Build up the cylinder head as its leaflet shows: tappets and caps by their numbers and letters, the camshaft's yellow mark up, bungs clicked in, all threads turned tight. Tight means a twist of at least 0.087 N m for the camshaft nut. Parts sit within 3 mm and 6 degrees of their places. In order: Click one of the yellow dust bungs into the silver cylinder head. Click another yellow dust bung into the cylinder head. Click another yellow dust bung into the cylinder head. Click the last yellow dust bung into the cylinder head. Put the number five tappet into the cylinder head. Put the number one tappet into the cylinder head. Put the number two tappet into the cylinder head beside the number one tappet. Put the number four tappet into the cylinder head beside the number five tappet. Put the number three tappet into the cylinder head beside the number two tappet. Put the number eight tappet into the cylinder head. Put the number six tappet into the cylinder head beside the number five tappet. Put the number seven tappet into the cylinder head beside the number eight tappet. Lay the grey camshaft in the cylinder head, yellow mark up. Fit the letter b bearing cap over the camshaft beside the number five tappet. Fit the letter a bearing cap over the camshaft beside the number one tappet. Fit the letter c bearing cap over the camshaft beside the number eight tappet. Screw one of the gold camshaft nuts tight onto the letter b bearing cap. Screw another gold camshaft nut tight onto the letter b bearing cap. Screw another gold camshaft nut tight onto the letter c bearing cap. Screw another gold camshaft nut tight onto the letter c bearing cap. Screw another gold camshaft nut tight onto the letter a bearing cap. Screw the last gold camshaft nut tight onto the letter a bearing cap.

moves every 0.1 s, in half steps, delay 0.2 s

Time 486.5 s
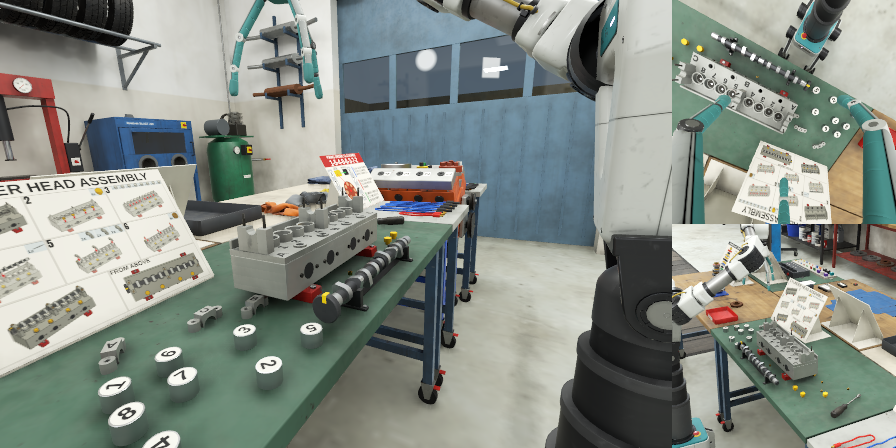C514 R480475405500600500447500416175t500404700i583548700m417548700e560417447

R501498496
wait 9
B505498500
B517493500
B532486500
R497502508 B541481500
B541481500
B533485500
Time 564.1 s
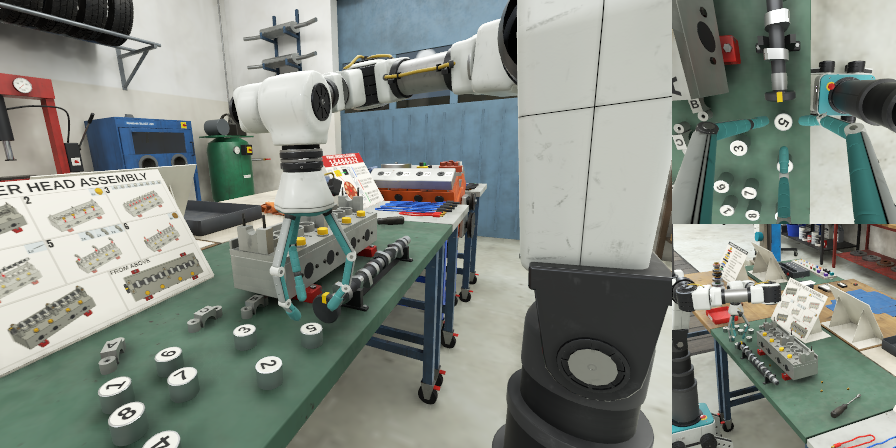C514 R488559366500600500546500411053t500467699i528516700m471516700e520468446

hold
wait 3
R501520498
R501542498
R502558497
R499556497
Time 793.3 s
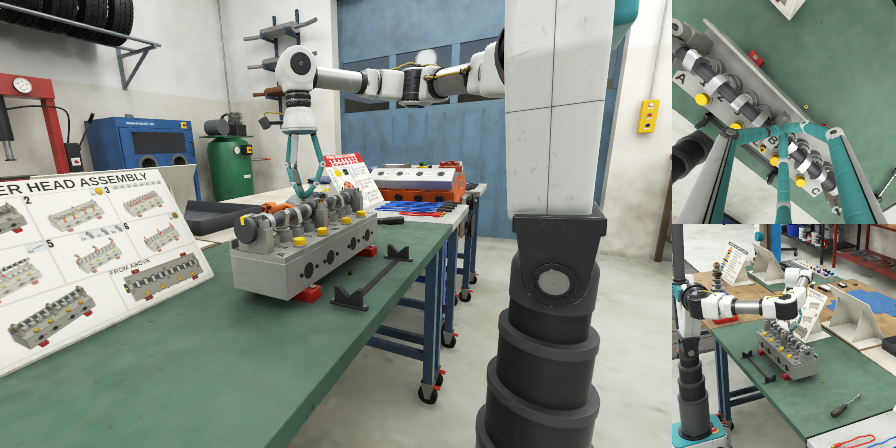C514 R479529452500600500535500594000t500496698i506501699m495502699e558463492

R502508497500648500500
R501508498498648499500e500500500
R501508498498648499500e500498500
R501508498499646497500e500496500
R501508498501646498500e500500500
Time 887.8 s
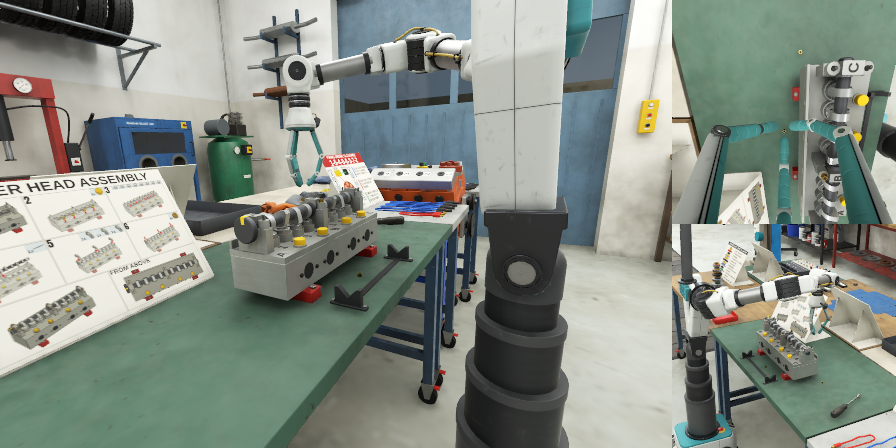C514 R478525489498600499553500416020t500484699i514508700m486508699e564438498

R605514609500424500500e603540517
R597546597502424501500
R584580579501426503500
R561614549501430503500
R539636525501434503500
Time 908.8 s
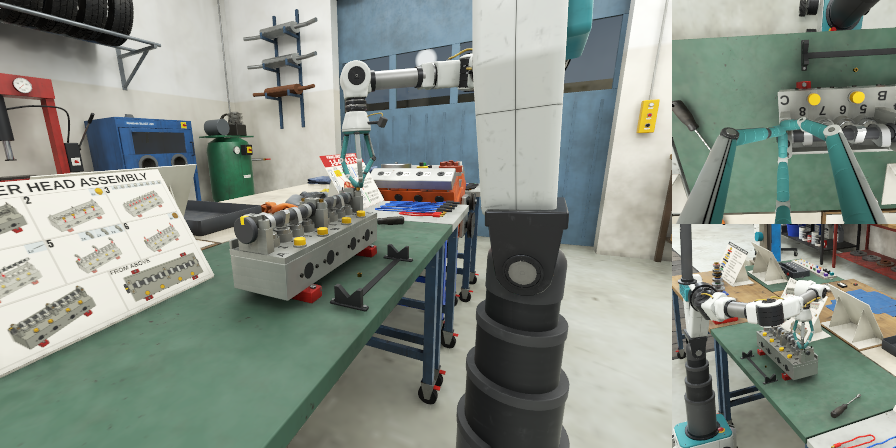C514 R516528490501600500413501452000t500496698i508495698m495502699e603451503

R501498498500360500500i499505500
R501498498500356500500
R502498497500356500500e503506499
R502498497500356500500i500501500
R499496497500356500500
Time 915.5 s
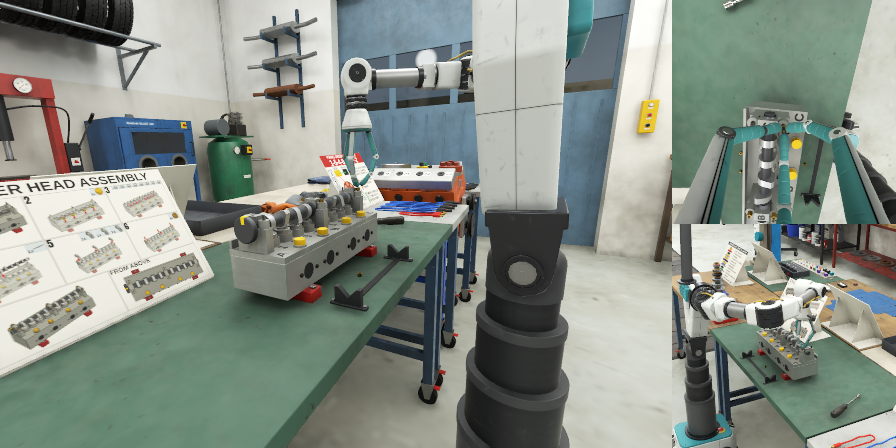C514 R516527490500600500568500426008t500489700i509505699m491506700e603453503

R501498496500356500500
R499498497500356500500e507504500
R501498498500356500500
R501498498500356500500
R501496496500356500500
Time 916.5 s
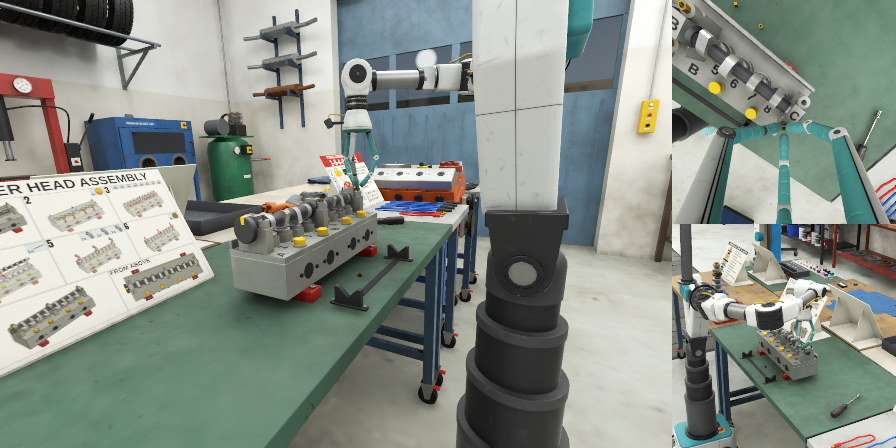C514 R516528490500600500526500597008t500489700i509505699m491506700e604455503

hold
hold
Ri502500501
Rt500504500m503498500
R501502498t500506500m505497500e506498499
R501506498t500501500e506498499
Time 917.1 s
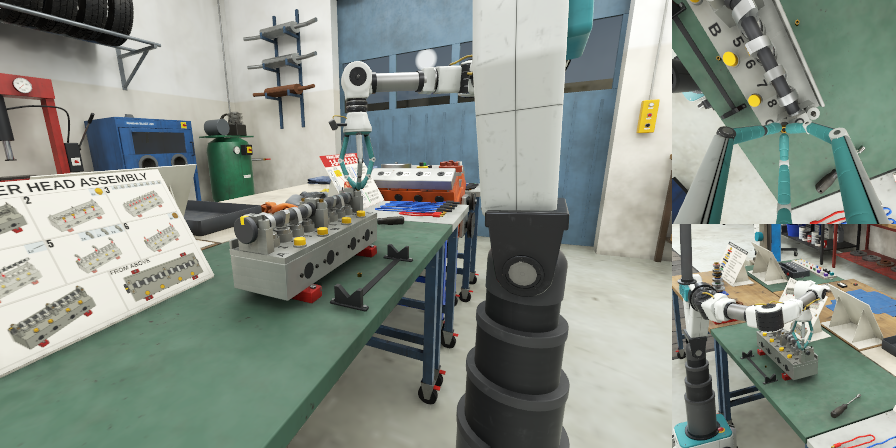C514 R516529490500600500494500600007t500489700i508505699m491506700e604456503

Rt500505498i497498499m505497498
R499506497500508500500t500509496i492495497m509495495
R499504497500548500500
R499504497500594500500t500508497i494496498
R501506498500628500500e506500499
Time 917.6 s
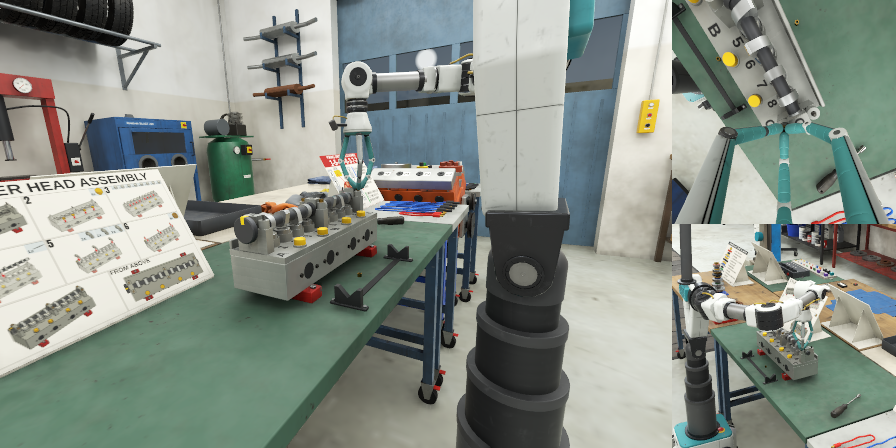C514 R516529490500600500497500600002t500492699i506504698m494504699e604455503

R501506498500642500500t500505499i493496498m508495498
R501506498500646500500t500506498i492495497m509494497
R501506498500648500500t500507498i491494496m511493496
R501506498500648500500t500508497i489493495m512493495e506498499
R501506498500648500500t500509496i488493494m513492494
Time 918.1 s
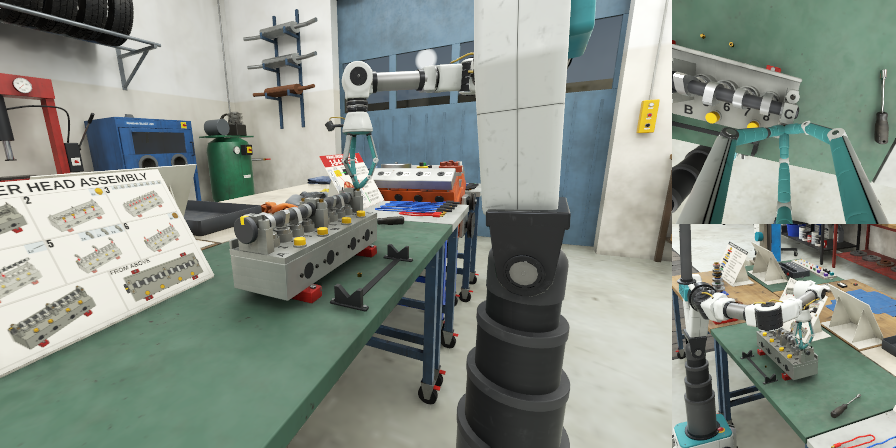C514 R516529490499600500578501563000t500496698i506503698m495503698e604455503

R501506498500646500500t500510496i487492494m515491493
R501506498500646500500t500511496i485491494m516490493
R501506498498646499500t500513495i484491493m517490492e503500499
R501506498498648499500i483490492m519489491
R501506498498648499500t500515494i482489491m520488490
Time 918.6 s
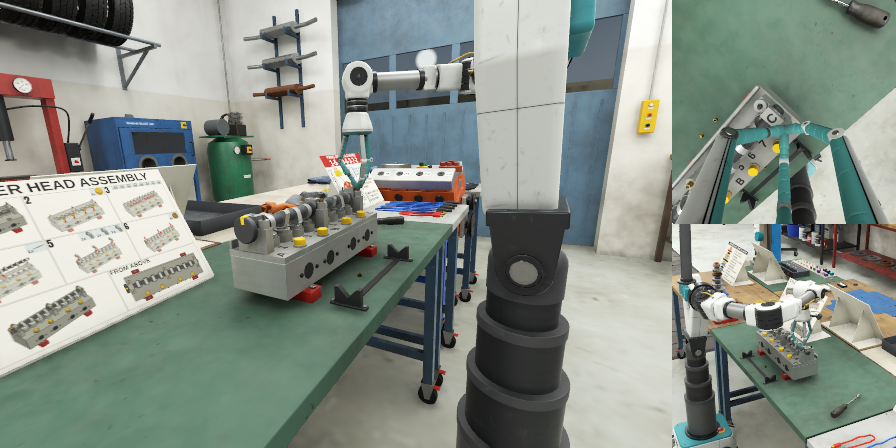C514 R516529490499600501593501462000t500496698i505503698m495503698e604454503

R501506498501648498500e500498500
R501506498501646498500
R502506497501646498500
R504506498500646500500e501498498
R504506498498648499500
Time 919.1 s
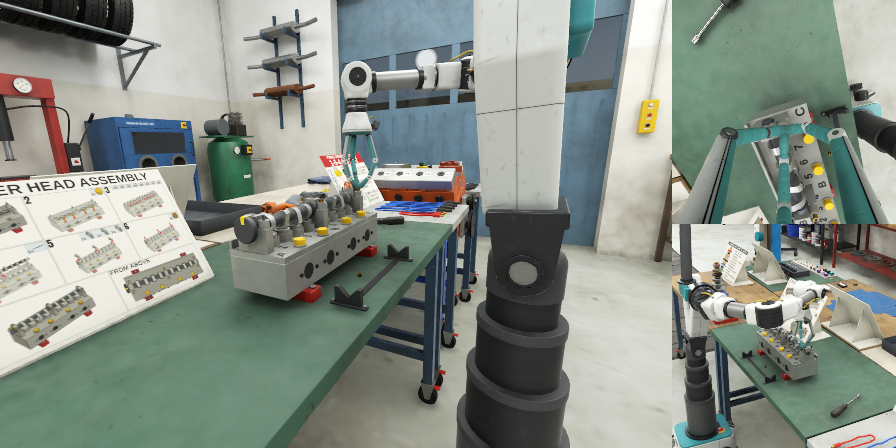C514 R515529490500600501511501401000t500496698i505503698m495503698e603453503

R504506498498648499500
R504504498498640499500
R502504497500600500500
hold
hold
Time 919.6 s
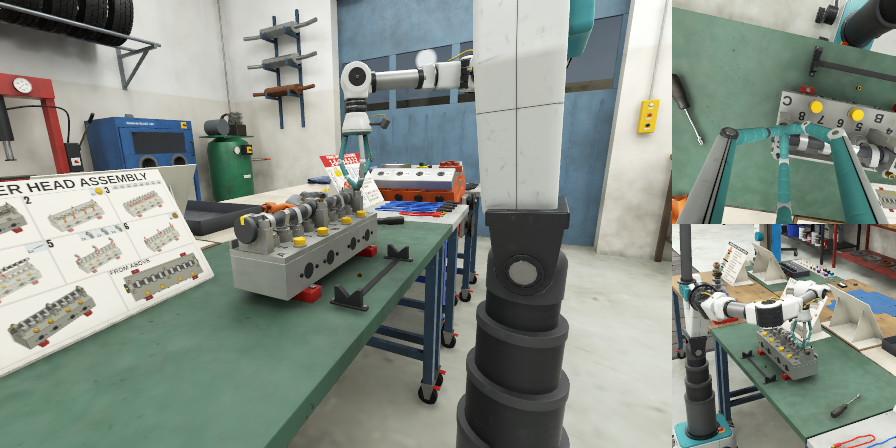C514 R516529490500600500420500440000t500496698i505503698m495503698e603453503

hold
hold
R502492497t500514494
R502482497498492499500t500510496i487492494m514492494e504492498
R502480497500454500500t500501500i496497499m504497499e502490497
R502482497500408500500t500494502i503501501m496501501
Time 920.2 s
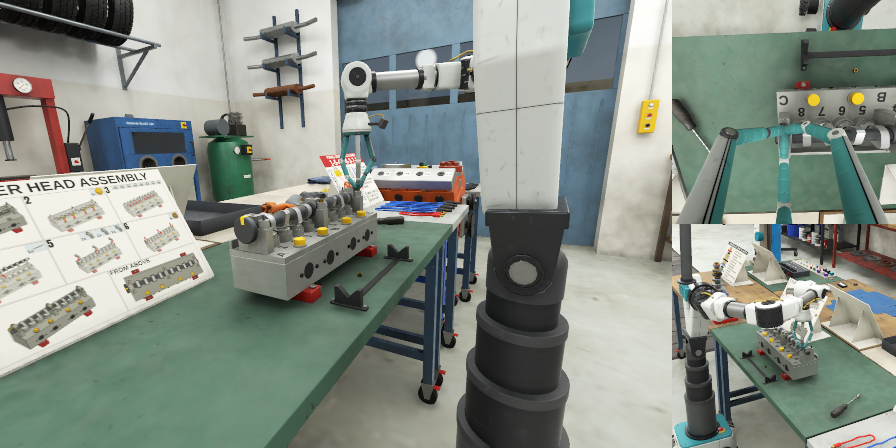C514 R516529490500600500412500452000t500496698i505504698m495503698e603453503

R503492495500374500500i505502502
R499498497501360498500m496502501
R499498497501356498500
R499498497502356501500e503504499
R501498496500356500500
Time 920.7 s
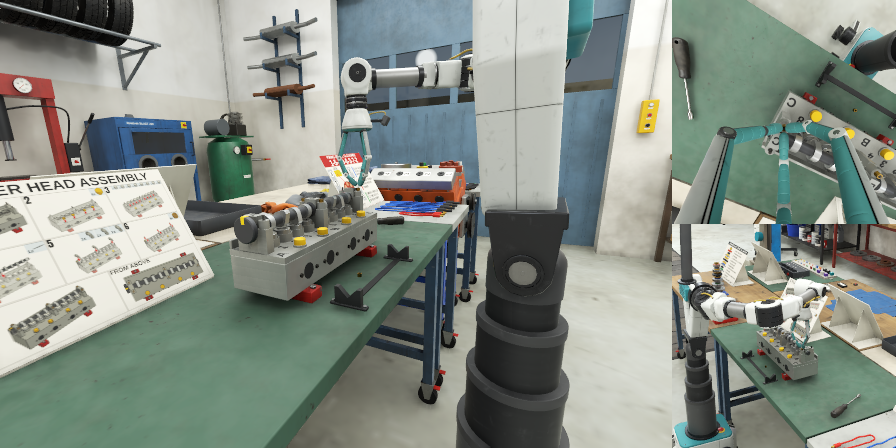C514 R516527490501600500458500409006t500490700i509505699m492504699e603452503

R502498497500356500500
R502498497500356500500
R499498497500356500500e512506500
R499498497500356500500
R499496497500356500500
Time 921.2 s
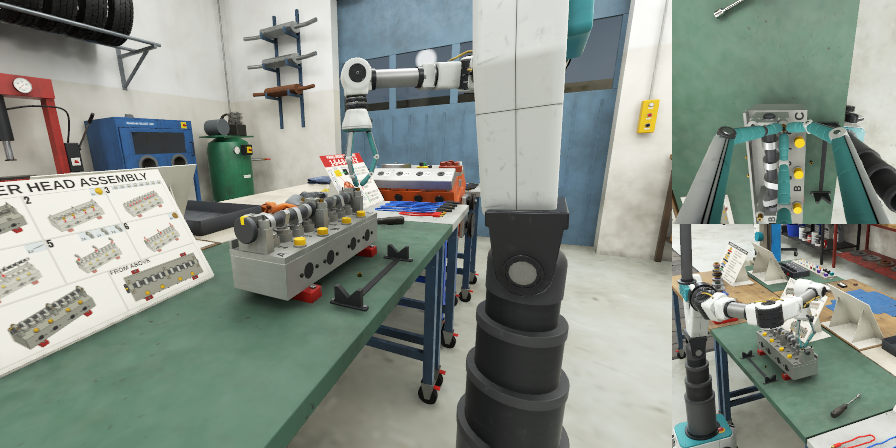C514 R516527490500600500559500419007t500490700i509505700m491505700e603453503

R501496496500356500500e507506500
R502498497499356502500
R502498497499356502500
R501498498500356500500e507504500
R501498498502356501500
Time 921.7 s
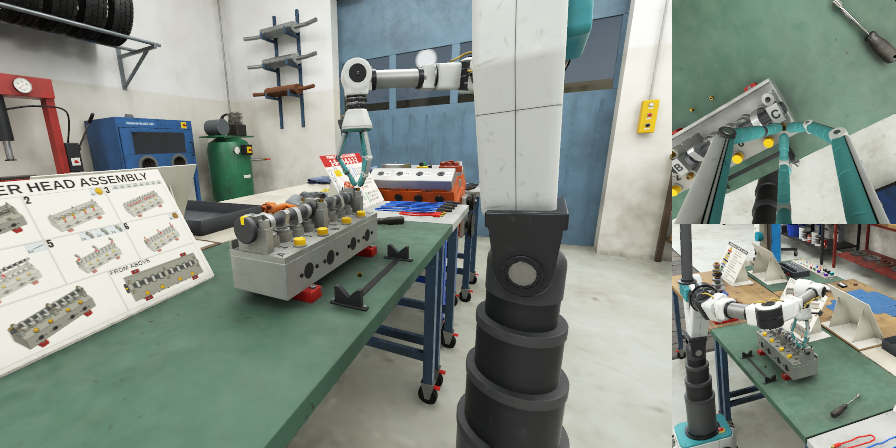C514 R516527490500600500599500513007t500490700i509505700m491505700e604454503

R499498497502356501500
R501506496500356500500
R501514498500364500500e500508500
R501514498500404500500
R499508497500448500500
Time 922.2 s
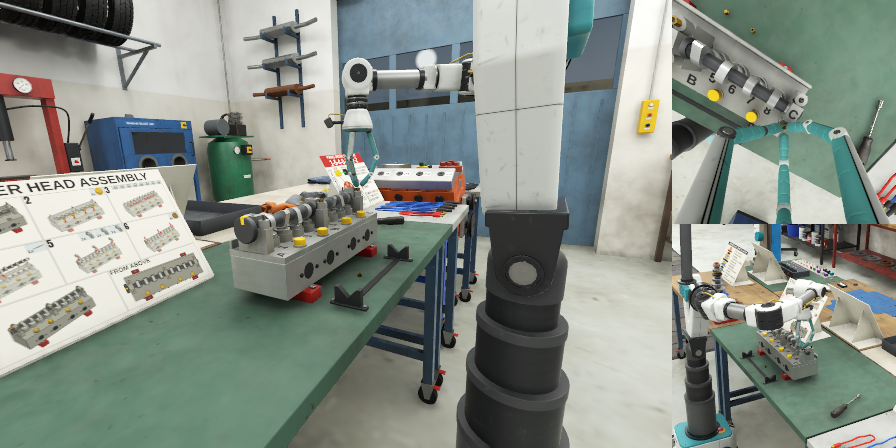C514 R516527490499600500536500593007t500490700i509505700m491505700e604455503

hold
R499500497
hold
Ri500499501m503499500
R501502496i502500501m505498500
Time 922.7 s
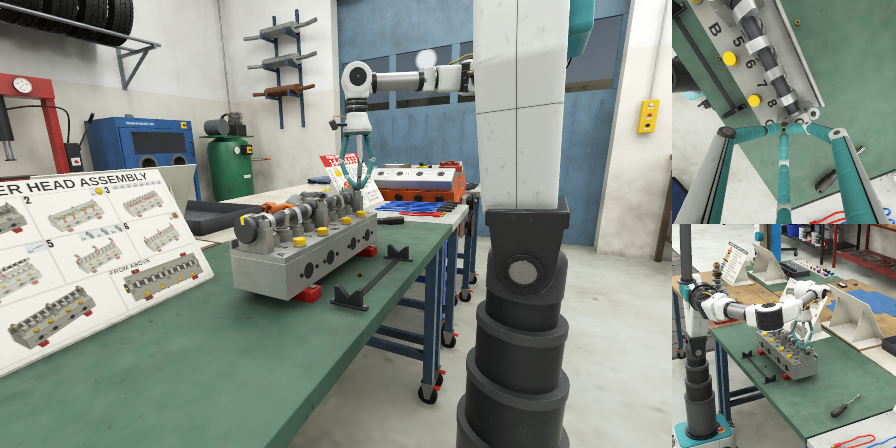C514 R516529490500600500494500600006t500490700i507505699m491505700e604455503

R501506496500502500500m505497500
Rt500502499i500499500m502499499
R499504497500510500500t500508497i492495497m509495495
R499504497500548500500
R499504497500594500500t500506498
R502504497500628500500t500503499m507496498
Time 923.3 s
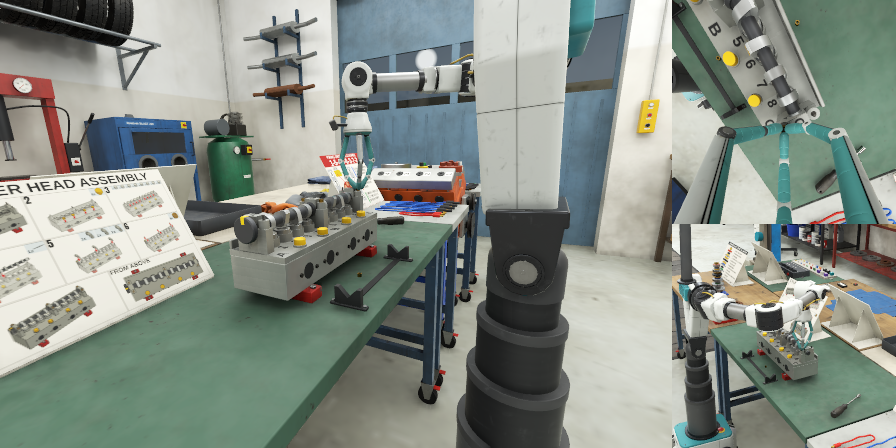C514 R516529490500600500495500600003t500491699i506504698m494504699e604455503

R501504496500642500500t500504499i492495497m509495497e506500499
R501504496500646500500t500505498i491495496m510494496
R501504496500648500500t500507498i489494496m511493496
R499504497500648500500t500508497i488493495m513492495e506496499
R501504498500648500500t500509497i487492494m514492494
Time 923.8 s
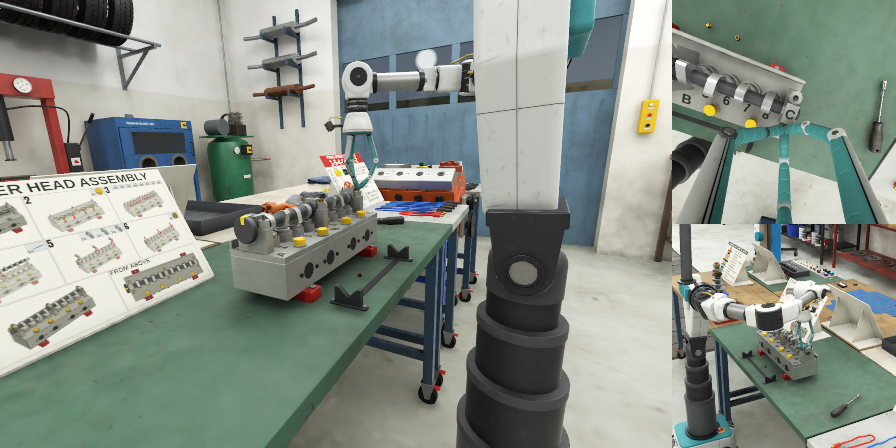C514 R516529490499600500571500571000t500495698i505503698m496503698e604455503

R499504497500646500500t500510496i486491493m515491493
R501504498500646500500t500511496i484491493m517490493
R501504498500648500500t500512495i483490492m518489492e503500499
R501504498500648500500t500513495i482489491m519489491
R501504498500648500500i481489491m520488491
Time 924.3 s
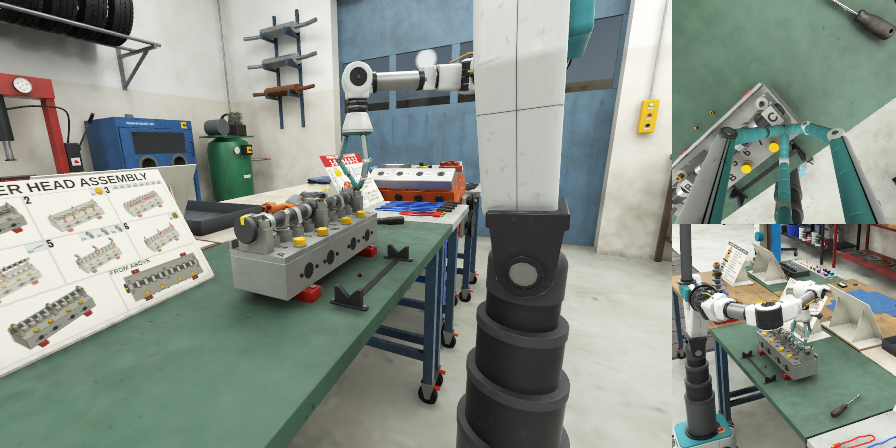C514 R516529490500600500598501483000t500495698i505503698m496503698e604454503

R501504498500646500500e503500499
R501504498500648500500
R501504498500648500500m520488490
R503504499498648499500e501496498
R503504499498646499500
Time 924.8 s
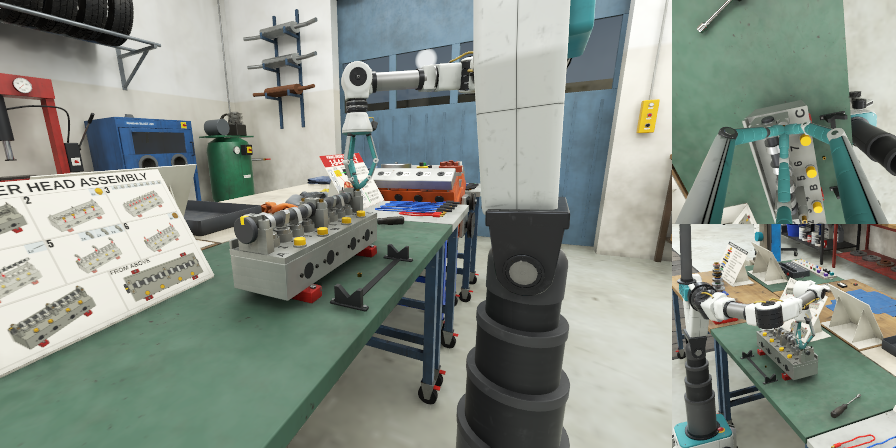C514 R516529490500600500522501402000t500495698i505503698m496503698e603454503

R503504499499646497500
R503504499501640498500
R504504498501600498500
R504504498500554500500
hold
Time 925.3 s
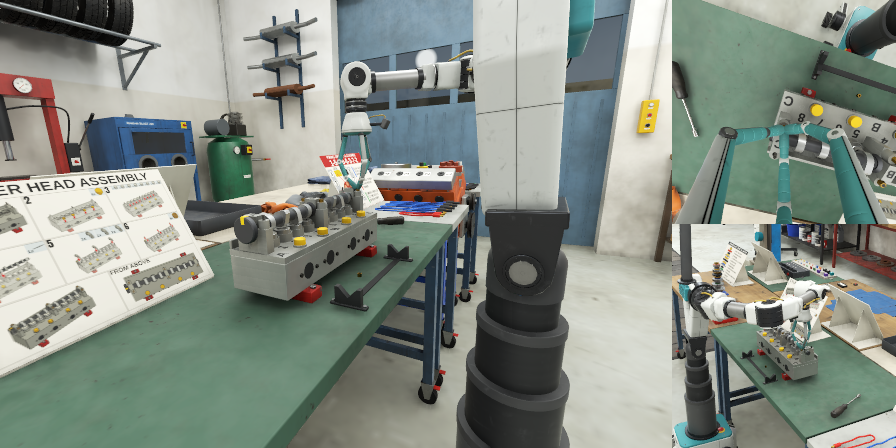C514 R515529490500600500425500433000t500495698i505503698m496503698e603453503

hold
hold
R504492498
R504482498501492498500t500509497i486492494m514491494
R504480498501450498500t500501500i496497499m504497499e501494498
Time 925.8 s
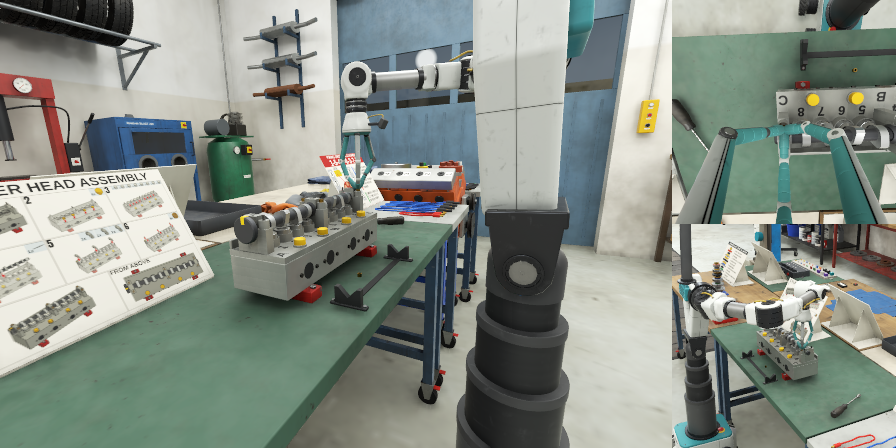C514 R515529490500600500412500452000t500495698i505503698m496503698e603453503

R502482497500404500500t500495502i502500501m497500501e501496498
R501492496500368500500i504502502m496501501e503500499
R499496497500356500500i503502501e503502499
R499496497500352500500
R501496496500350500500
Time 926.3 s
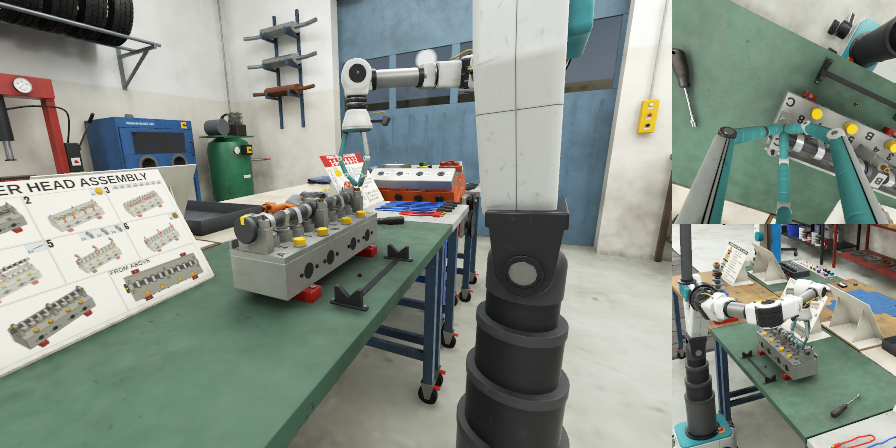C514 R516527490500600500451500413004t500491699i507504700m493504699e603452503

R501498496500350500500
R501498496502350501500e507508500
R501498496502350501500
R502496497502350501500
R501498498500352500500e507506500
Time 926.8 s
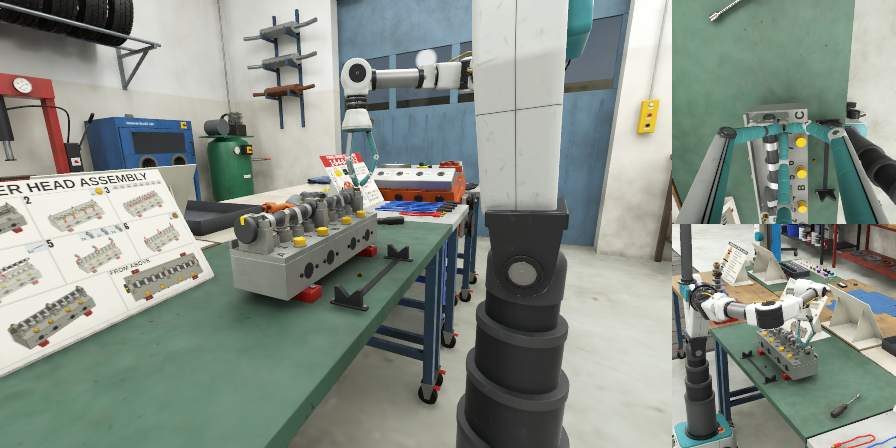C514 R516527490500600500556500417005t500491699i508505700m492504699e603453503

R501498498500352500500
R499498497500352500500
R501498496500350500500e507504500
R501498498500350500500
R501496498502350501500
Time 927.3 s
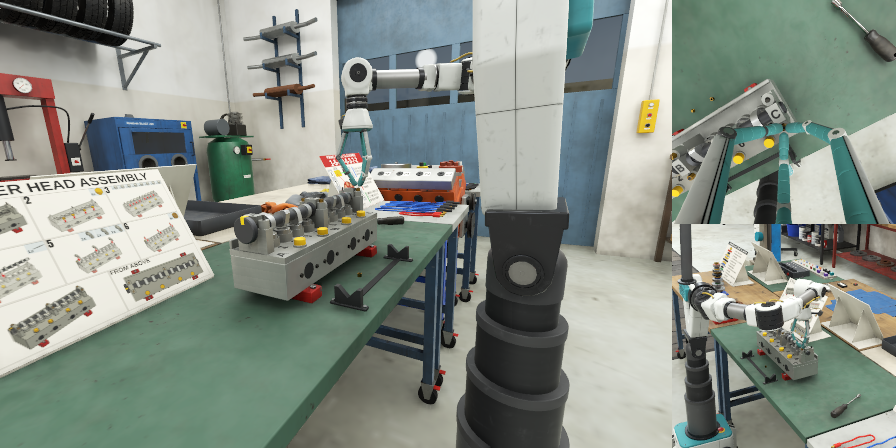C514 R516527490500600500599500512005t500491699i508505700m492504699e604454503

R499498497500350500500
R501498496500350500500e504508501
R499498497500350500500
R501498498500350500500e503502499
R502498497500350500500
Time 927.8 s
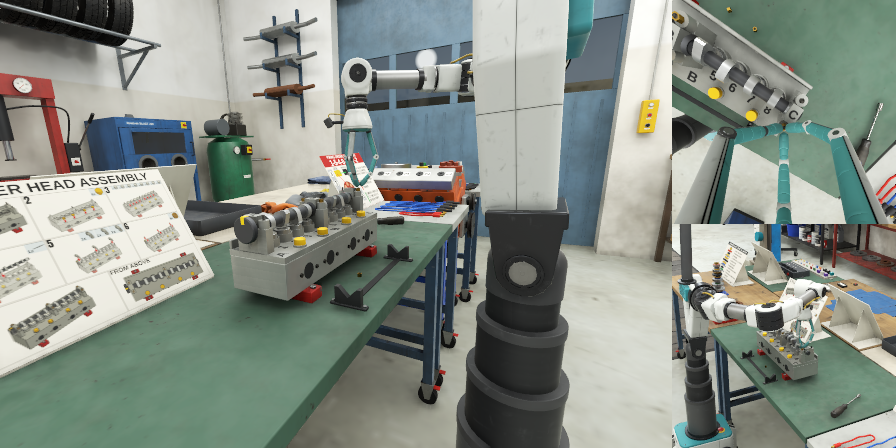C514 R516527490500600500533500594005t500491699i508505700m492504699e604455503

R501498498500352500500
R501504496500352500500e500506500
R499510497500360500500
R501514496500400500500
R501514496500446500500
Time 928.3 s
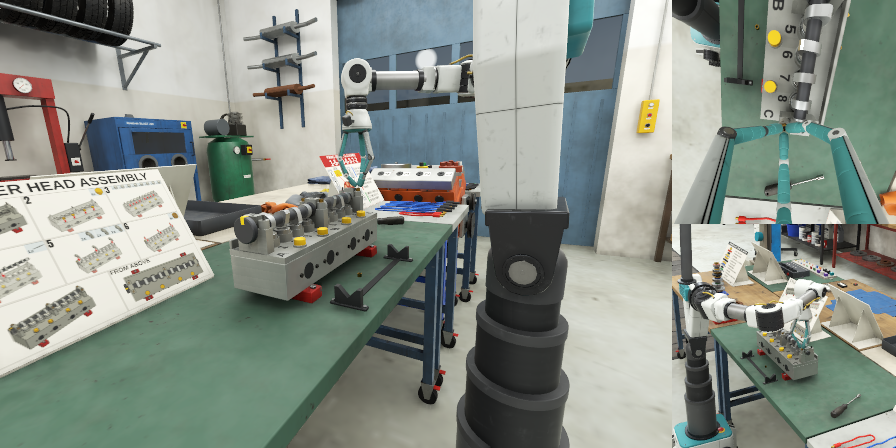C514 R516528490500600499431501572005t500491699i508505700m492504699e603456503

hold
hold
R501502498
Ri499499500m501500500
hold
Rt500505498i492495497m507496497
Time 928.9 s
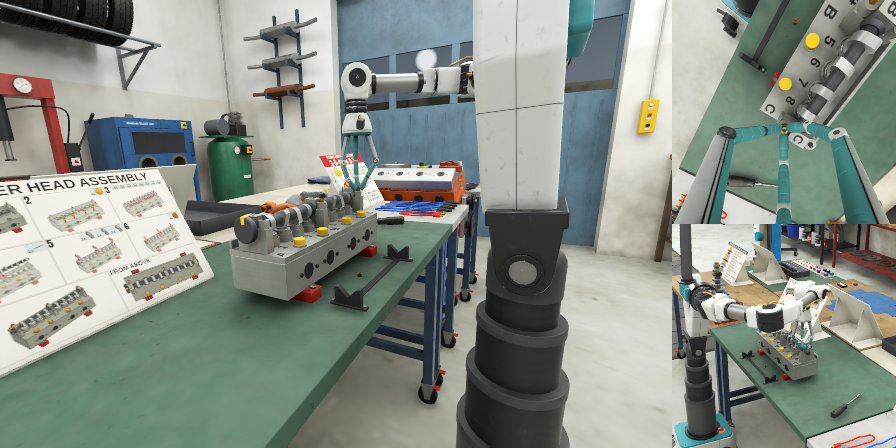C514 R516530490500600499411501545007t500490699i509505700m491505700e603457504

R501504498t500518492i476486488m523487489
R502506497t500530485i462478477m537479478
R502506497t500533483i458476473m541477474
R502510497500506500500t500527487i463479478m536479478
R502510497500534500500t500528486i462478476m537478476
R502510497500566500500m538478476
R502510497498592499500e504498498
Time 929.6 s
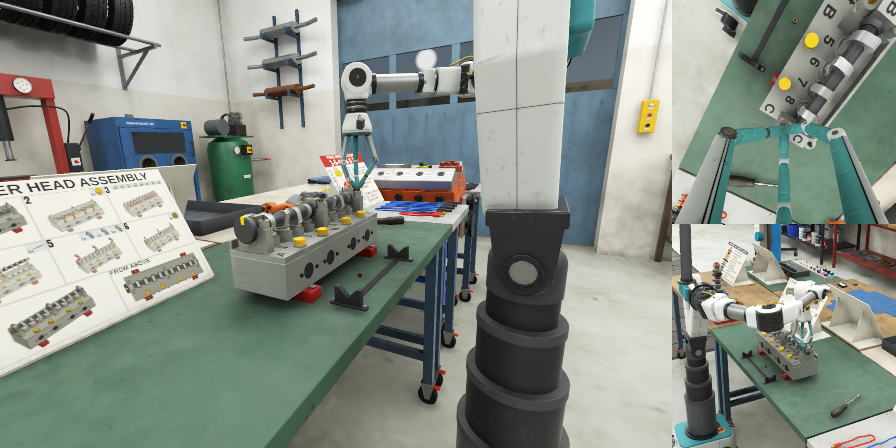C514 R516530490500600500411500546000t500496696i505503697m496502697e603457503

R502510497498600499500
R502510497498604499500
R502510497498604499500
R502510497498604499500
R502510497499604497500
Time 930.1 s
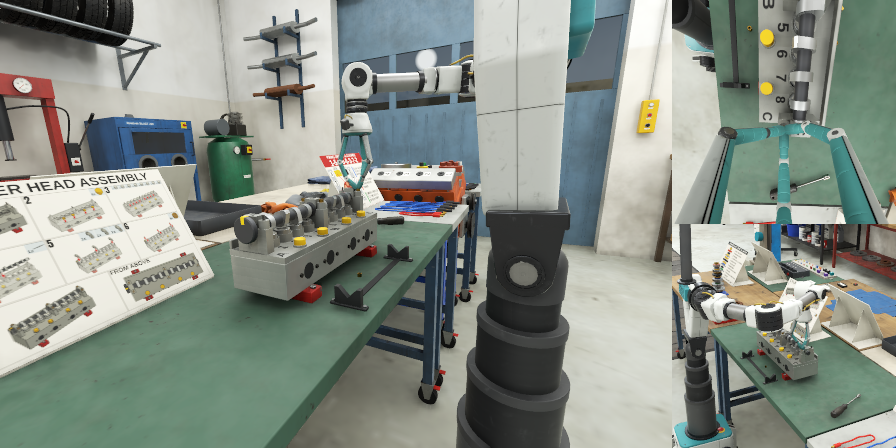C514 R516530490499600500451500587000t500496696i505503697m495503697e604456503

R502510497501604498500e503502499
R502510497501604498500e507500500
R502510497500604500500t500529486e504496498
R501510498498604499500
R501510498498604499500
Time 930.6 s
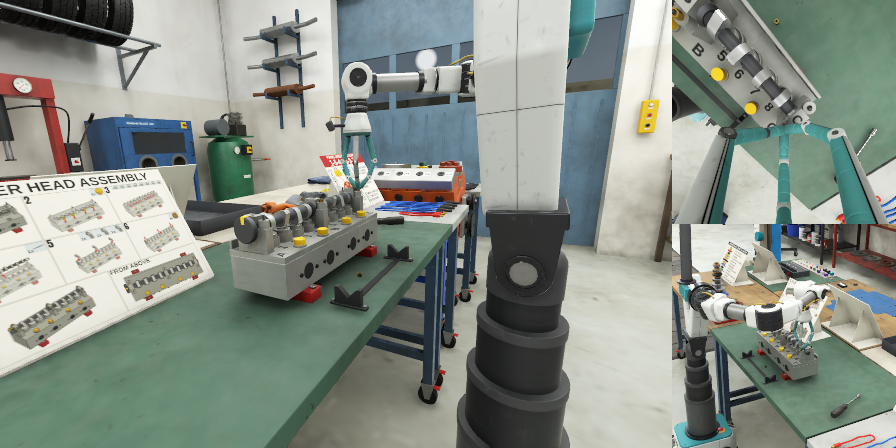C514 R516530490499600500525500597000t500496697i505503697m495503697e604456503

R501510498500598500500
R501510498500570500500
R501510498500538500500
hold
hold
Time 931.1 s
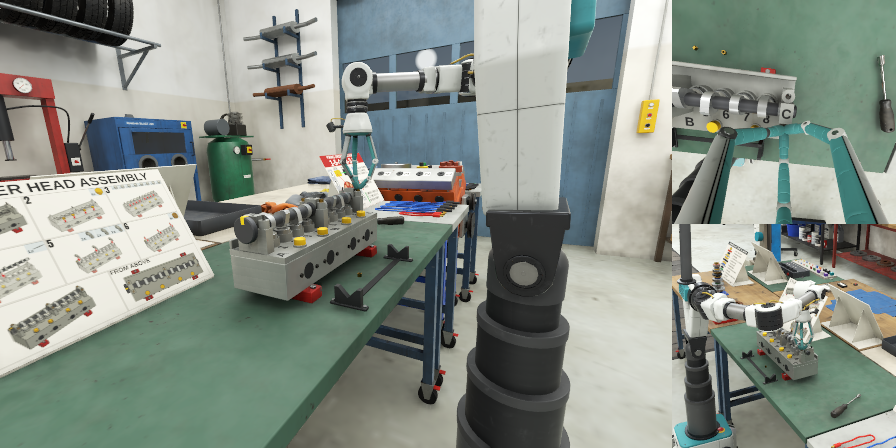C514 R516530490499600500582500558000t500496697i505503698m495503697e604455503

hold
R501510498500530500500
R501510498500560500500
R501510498500582500500
R501510498500588500500e506500499
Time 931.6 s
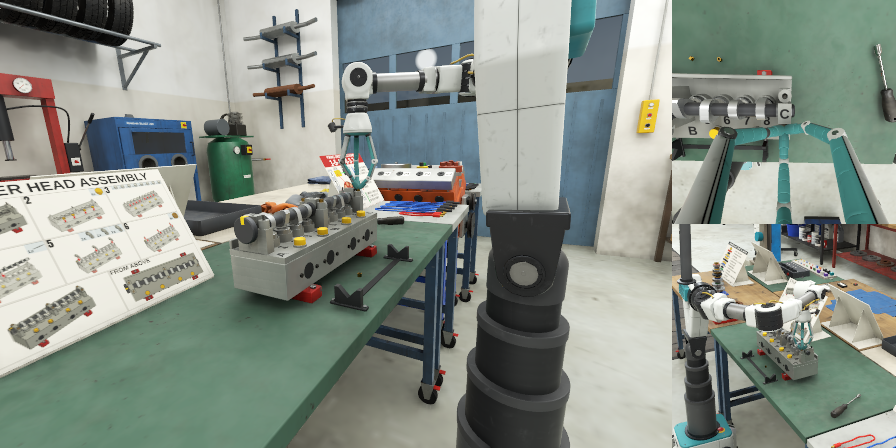C514 R516530490499600500586501550000t500496697i505503698m495503697e604455503

R501510498500590500500e506498499
R501510498500590500500e501496498
R501510498498590499500
R501510498498590499500
R501510498500590500500
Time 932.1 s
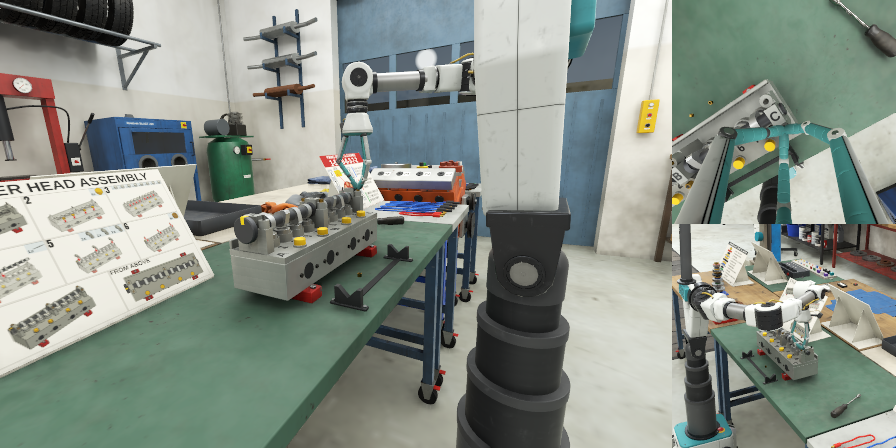C514 R516530490499600501600501491000t500496697i505503698m495503697e604455503

R501510498500586500500
R501510498500562500500
hold
hold
hold
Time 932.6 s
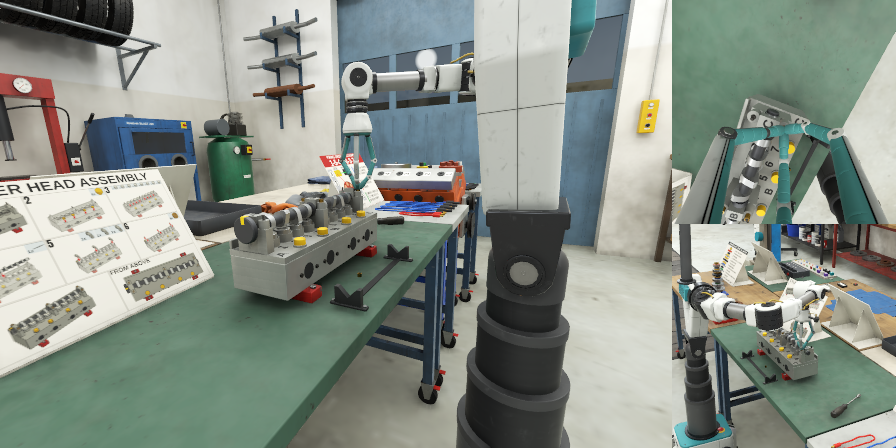C514 R516530490499600500576501435000t500496697i505503698m495503697e604455503

hold
R501510498501530498500
R501510498501560498500e503496499
R501510498500582500500
R503510499500588500500
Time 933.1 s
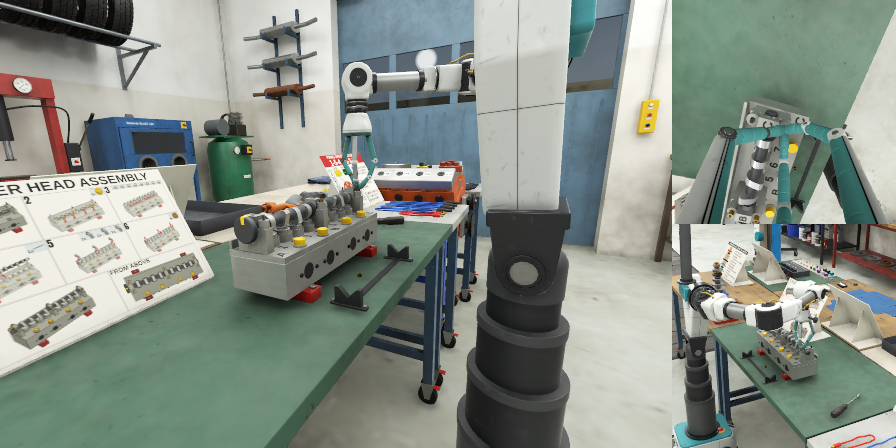C514 R516530490499600500571501429000t500496697i505503698m495503697e603455503

R503510499500590500500
R501510498498590499500
R501508498498590499500
R503508499500586500500
R502508497501562498500e503498499
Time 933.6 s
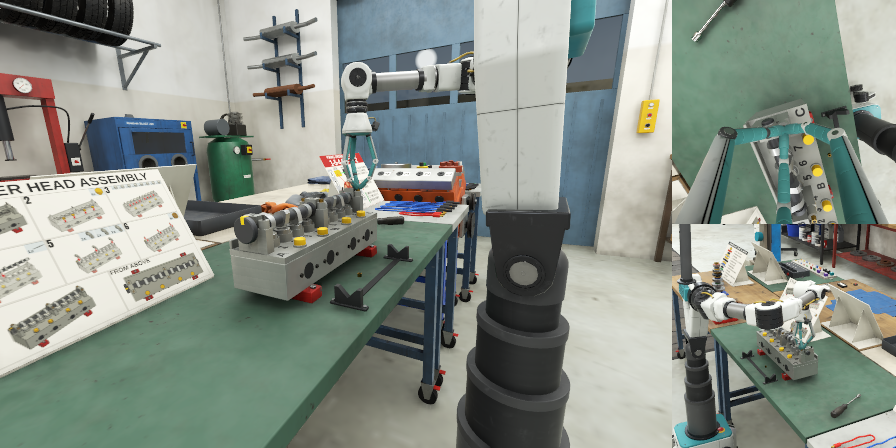C514 R516530490500600501517501401000t500496697i505503698m495503698e603454503

R502508497501534498500
hold
hold
hold
R504506498t500529486m538478476
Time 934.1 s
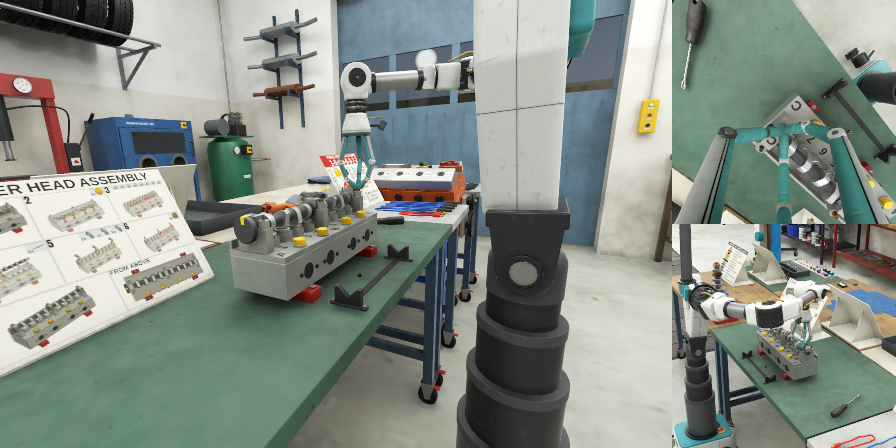C514 R515530490500600500478500402000t500496697i505503698m495503698e603453503

R504502498500500500500t500520491i472484484m528484484
R504492498t500502499i492496496m508496496
R504482498t500490502i507504501m492504501
R502474497t500487503i510506502m490506502
R501470498t500487503i512507503m489506502
R499480497t500496501i505503501m495503501
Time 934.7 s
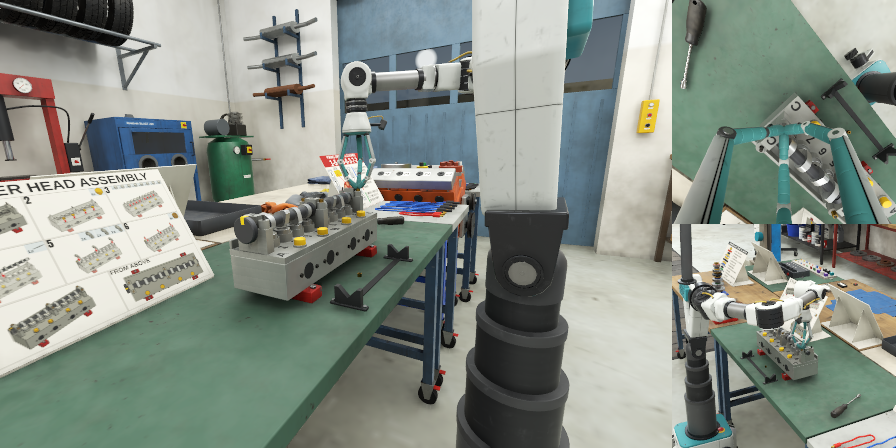C514 R516529490500600500478500402004t500491698i507504697m493504698e603453503

hold
R501496496t500501500i499499500m501499500
hold
hold
R485488490500494500500
R465482480500488500500
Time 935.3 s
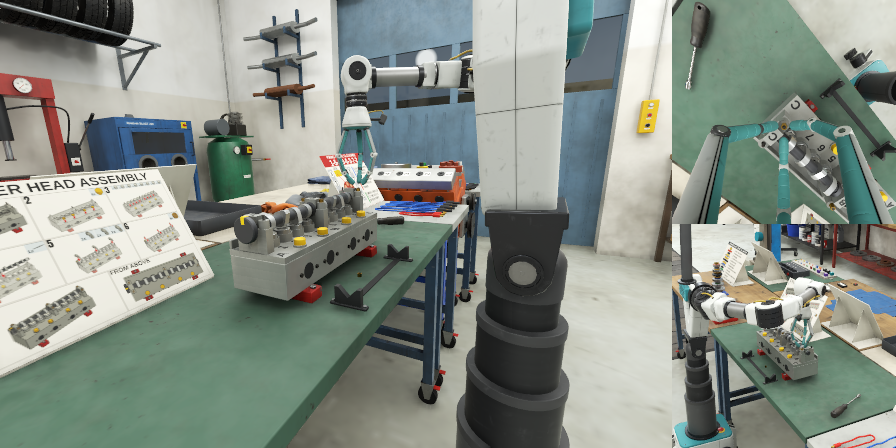C514 R516526490500600500478500402021t500483700i515508700m485508699e603453503

R430484464500472500500
R400494452500460500500
R378506442500444500500e371472497
R370516436500434500500e363476490
R370528436502424501500
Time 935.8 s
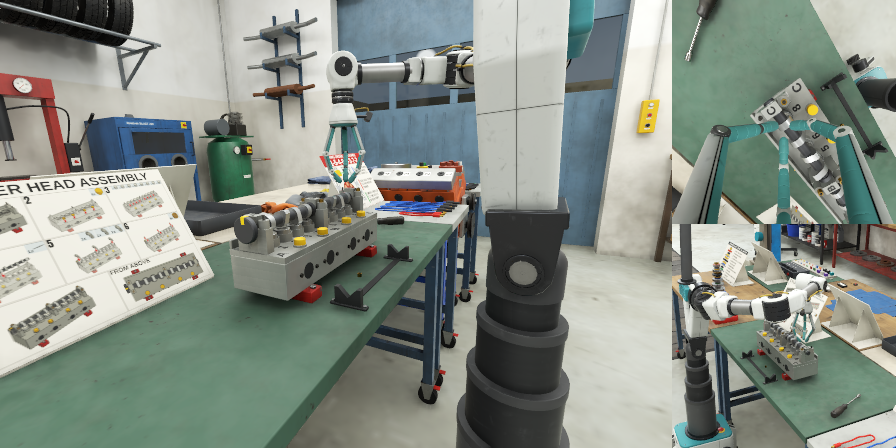C514 R503524485501600500495500400020t500483700i515508700m485508699e592449504

R372542436501420503500
R381564441501418503500
R395584448499420502500
R416608457499422502500
R437624468501428503500
